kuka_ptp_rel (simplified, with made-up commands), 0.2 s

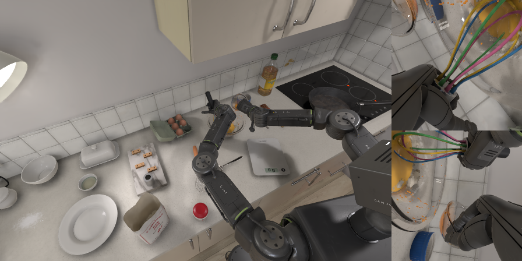R joints 98 7 -111 70 28 -50 38, 730 7 124, 68 -44 -59, 65 73 20, 0, tips 15 31 105, 17 43 106, 4 40 103, -10 41 102, -22 46 92. L joints 79 23 -76 63 23 -55 -20, 774 204 114, 58 70 -42, -70 69 19, 9, tips 13 -2 105, 17 -25 71, 5 -23 65, -7 -20 62, -14 -28 82. Torso joints 679. Base. Camera 10 398 836, 65 -11 -75, -20 -98 -4

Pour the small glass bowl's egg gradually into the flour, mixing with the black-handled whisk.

R: PTP_REL {A1 -0.07, A2 -0.06, A3 -0.01, A4 -0.22, A5 0.04, A6 0.15, A7 -0.07}
L: PTP_REL {A1 -1.28, A2 -2.18, A3 2.24, A4 0.94, A5 1.71, A6 -1.87, A7 3.77}
L: GRIP(8.8)
